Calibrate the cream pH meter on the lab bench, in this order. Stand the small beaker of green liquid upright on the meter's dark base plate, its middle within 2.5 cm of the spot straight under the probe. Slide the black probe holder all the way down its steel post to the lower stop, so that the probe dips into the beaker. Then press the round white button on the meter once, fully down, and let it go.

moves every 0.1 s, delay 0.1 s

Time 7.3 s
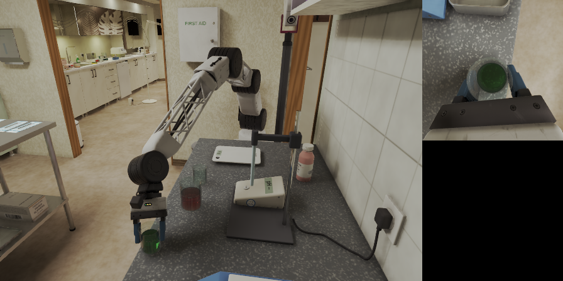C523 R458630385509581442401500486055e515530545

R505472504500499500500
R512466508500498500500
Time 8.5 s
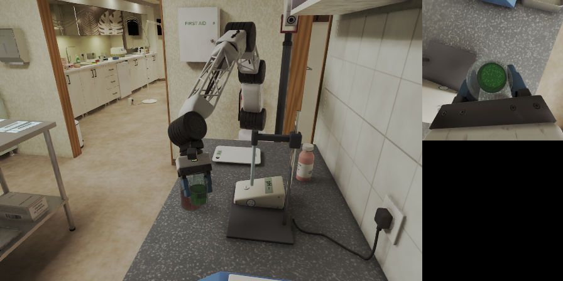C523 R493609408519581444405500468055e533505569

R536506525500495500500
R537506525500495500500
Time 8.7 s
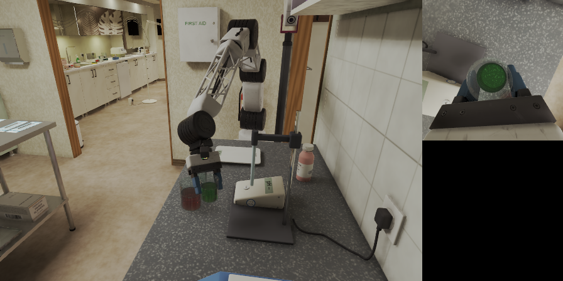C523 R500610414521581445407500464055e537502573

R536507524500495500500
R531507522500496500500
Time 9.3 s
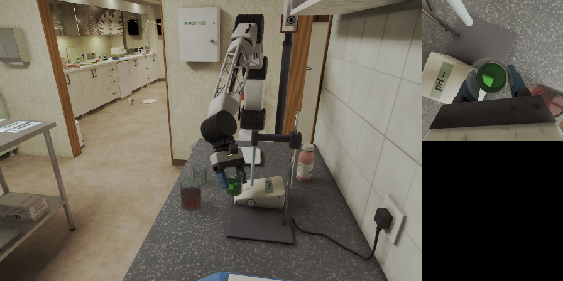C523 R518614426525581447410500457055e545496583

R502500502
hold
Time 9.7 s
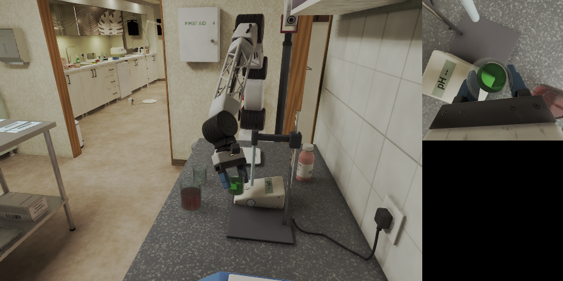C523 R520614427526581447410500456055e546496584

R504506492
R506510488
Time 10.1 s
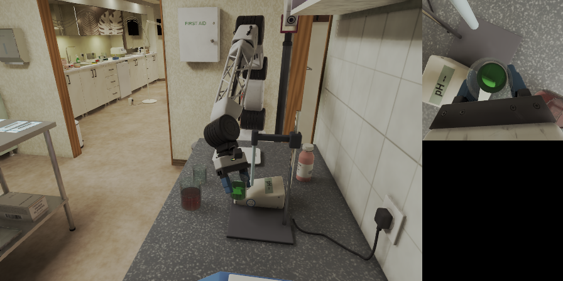C523 R522617423526581447410501456055e546498581

R507514484
R507513484
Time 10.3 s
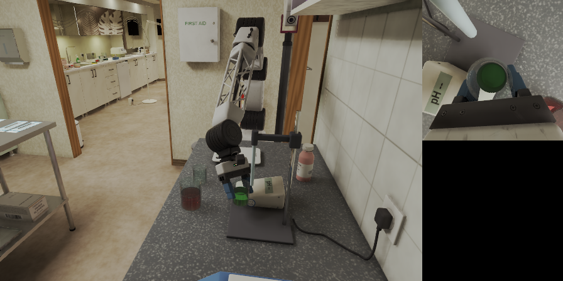C523 R524621420526581448410501456055e546500577

R507513484
R507512486
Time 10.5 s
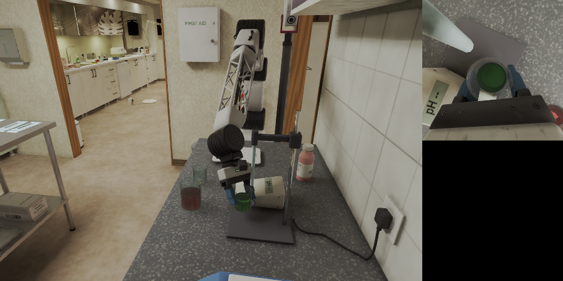C523 R525623417526581447410501456055e546502574

R506511488
R504509491
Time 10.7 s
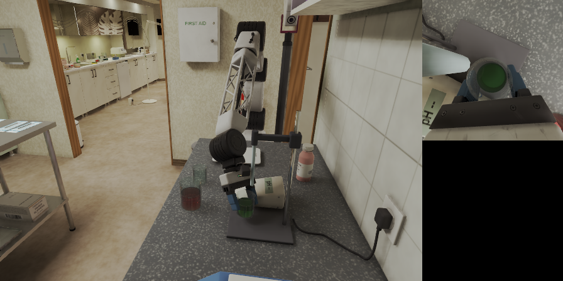C523 R527626414526581447410501456055e546504571

R503507494
R501506497
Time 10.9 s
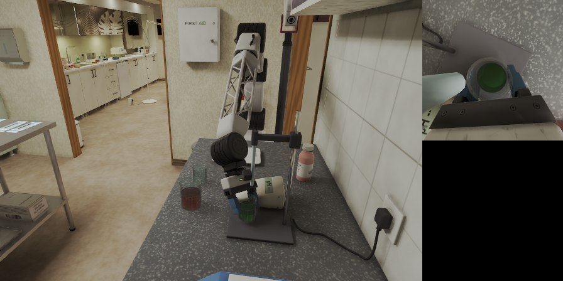C523 R527628412526581447410501456055e546506568

R501505499500500500516
R500503499
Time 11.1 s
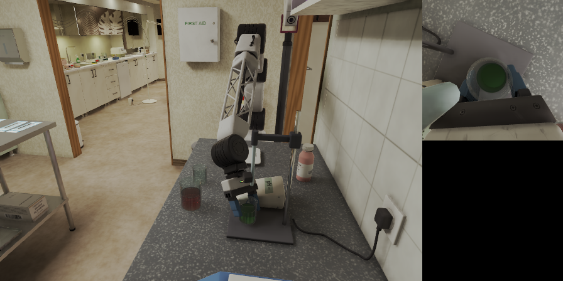C523 R528629411526581447410501456055e546507567

hold
hold
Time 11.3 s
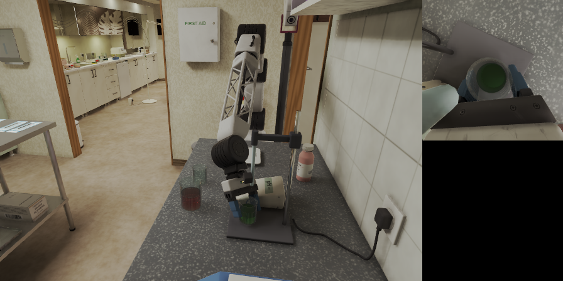C523 R528629411526581447410500456058e546507567

hold
hold
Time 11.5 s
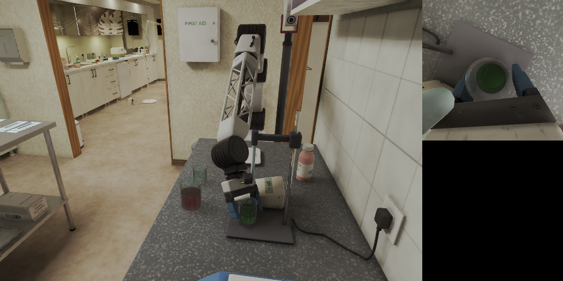C523 R528630411526581447410501456071e546507567

R498493505
R495485510
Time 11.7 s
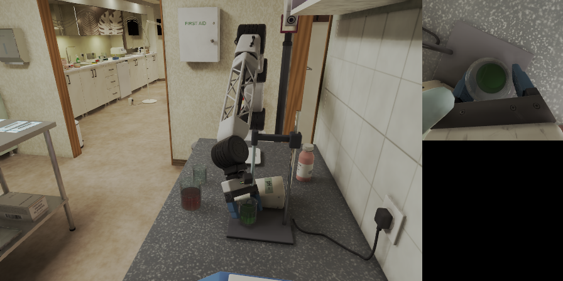C523 R528630411526581447410501456071e546507567

R493477514
R492475517
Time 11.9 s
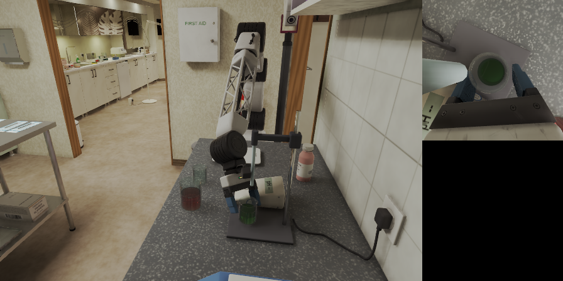C523 R526626414526581447410500456071e546505569

R493471516
R494469514501500501500
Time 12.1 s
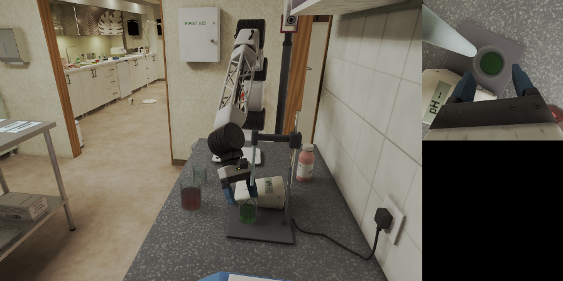C523 R524620418526581447410500456071e546502574

R495461510502500502500
R497455506504500502460
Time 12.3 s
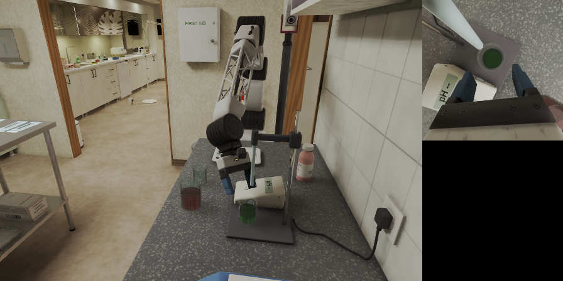C523 R523613420525581448410500456071e547498578

R498450503504500501460
R499450502504500502460
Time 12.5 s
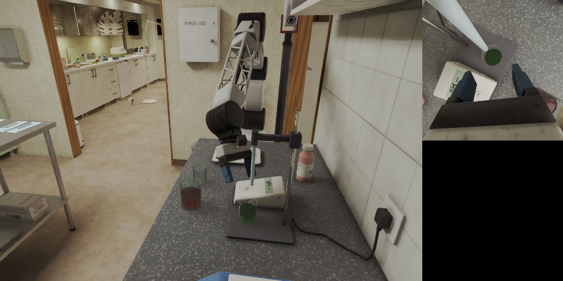C523 R523602421524583450410500456071e547495582

R499448502504500502500
R499448502504500502460
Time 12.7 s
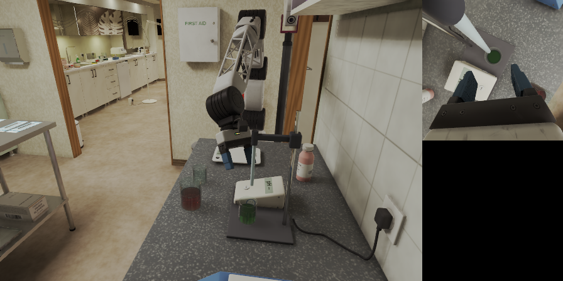C523 R523591422523585452410500456059e548491585

R499449501504500502460
R500449501504500501462
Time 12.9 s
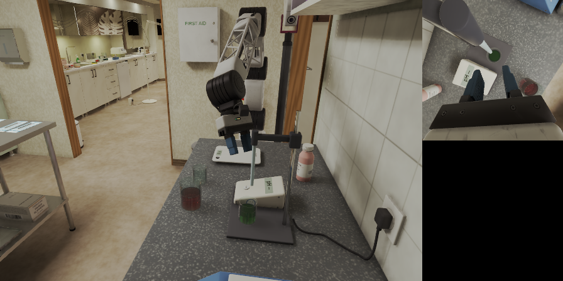C523 R522580422522587455410500456031e549488588

R500449500503500501500
R502451498503500502500
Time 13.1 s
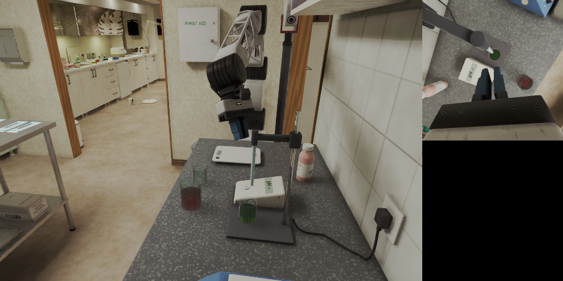C523 R522569423521588457410500456002e550486590

R511458490
R519468482502500501500
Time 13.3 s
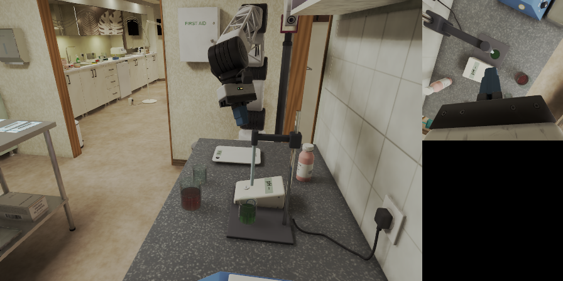C523 R523558422520589459410500456000e551485592

R525482475
R528493471
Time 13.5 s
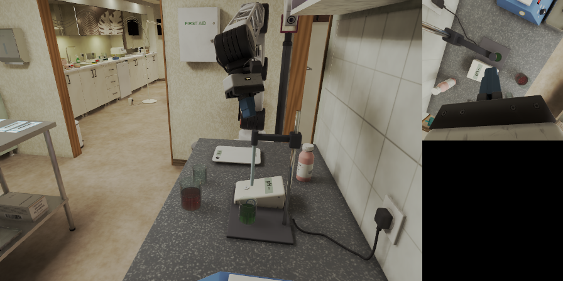C523 R528552417519590460410500457000e552485589

R528505472
R524510476
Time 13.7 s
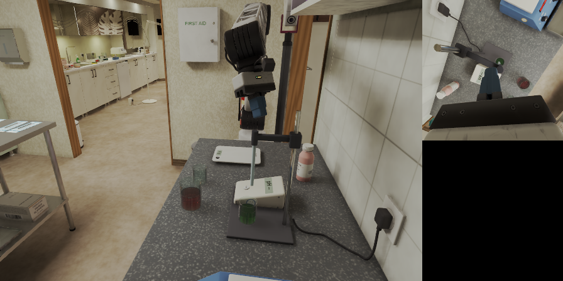C523 R534552411519590460410500456000e553487585

R516513485
R506516493
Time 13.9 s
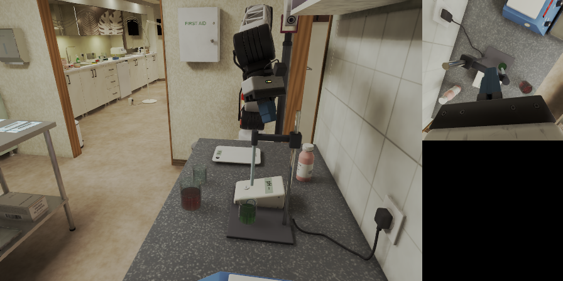C523 R539554406519590460410500456000e555489580

R502510498
hold
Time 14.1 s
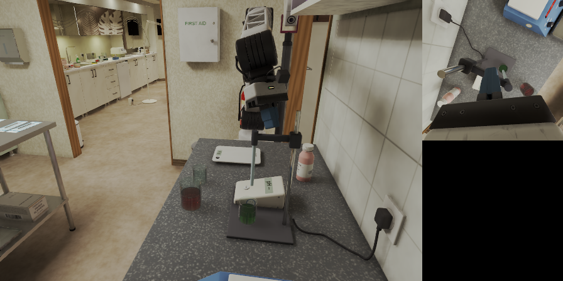C523 R540557405519590460410500456000e555490578

hold
hold
hold
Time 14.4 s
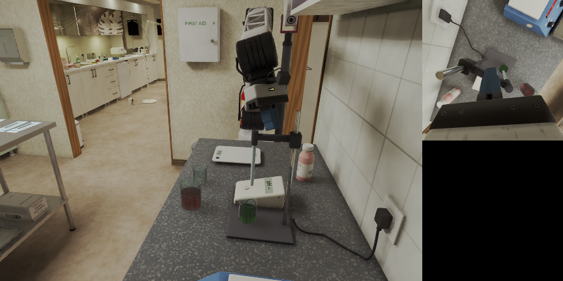C523 R540558405519590460410500456000e555490578

hold
R500505500
R499510500
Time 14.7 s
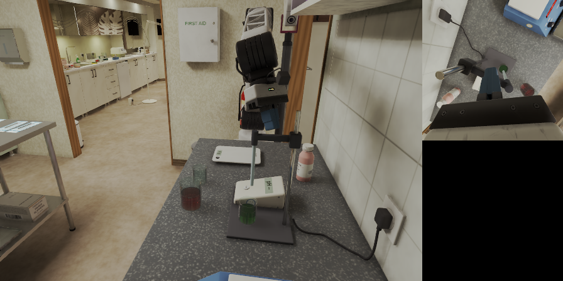C523 R540558405519590460410500456000e555490578

R500515500
R500518500
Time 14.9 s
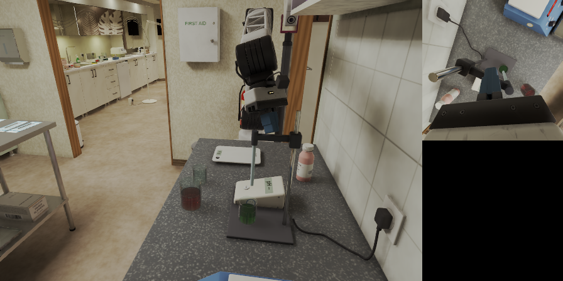C523 R539560405519590460410500456000e555490578

R500524500
R500528500
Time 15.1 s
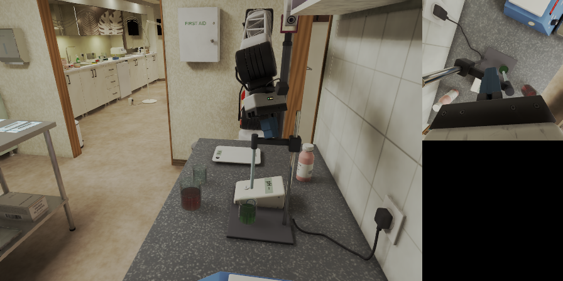C523 R540565405519590460410500456000e555491577

R500529500
R500529500
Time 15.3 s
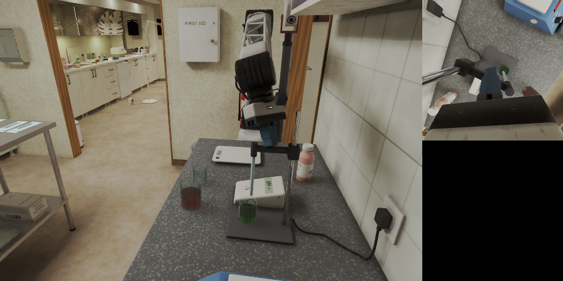C523 R540571405519590460410500456000e555492576

R500530500
R500529500
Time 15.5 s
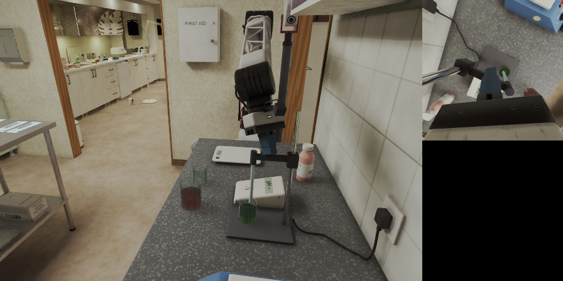C523 R540576405519590460410500456000e555493575

R500526500
R500523501
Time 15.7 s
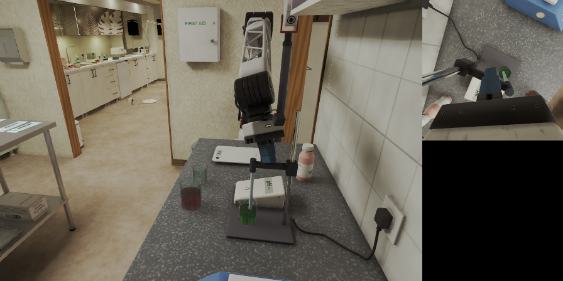C523 R540583405519590460410500456000e554494574

R500517501
R500512500
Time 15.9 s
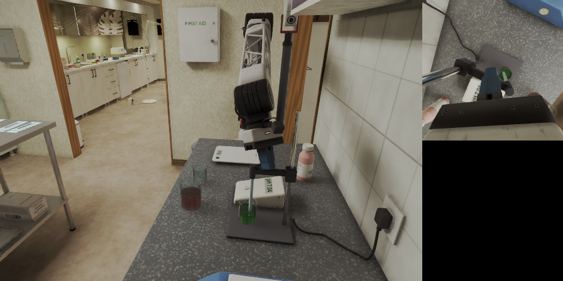C523 R540587405519590460410500456000e554495573

R500508500
R500507500
